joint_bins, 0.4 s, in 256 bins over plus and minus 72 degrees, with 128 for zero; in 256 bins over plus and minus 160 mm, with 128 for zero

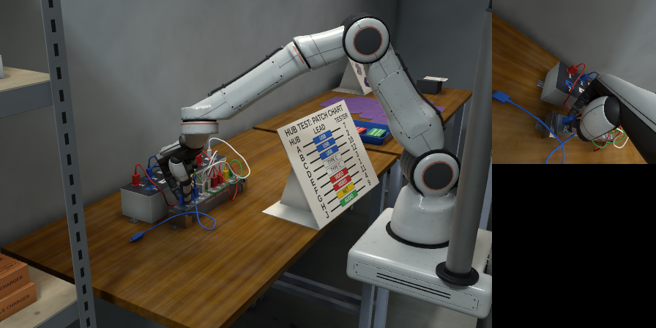R joints -32 25 98 -68 59 65, 655 215 956, -2 -20 -98, 94 -35 6, 0, tips 15 49 176, 25 71 175, 9 64 90, -14 61 80, -31 59 72. Torso joints 507. Base. Camera -199 1270 1560, 49 -80 -36, -85 -52 1

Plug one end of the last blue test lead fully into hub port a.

127 129 129 126 127 132 0 128 128 128 128 128 128 128 128 128 128 128 128 128 128 128 128 128 128 128
